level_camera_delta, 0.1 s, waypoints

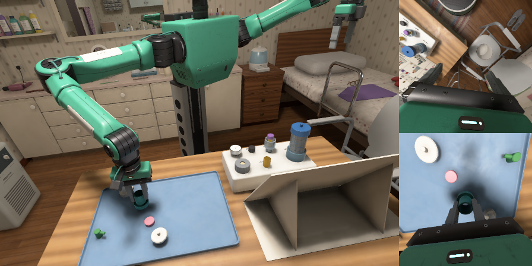R -234 515 462, 0 100 0, -99 0 -15, 31. L 506 165 823, 0 100 0, 78 0 62, 110. Base. Camera 579, -4 53 85, 100 8 0

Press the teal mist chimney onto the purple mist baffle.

R538471514500500500489 L501500501500500500500 B500500500
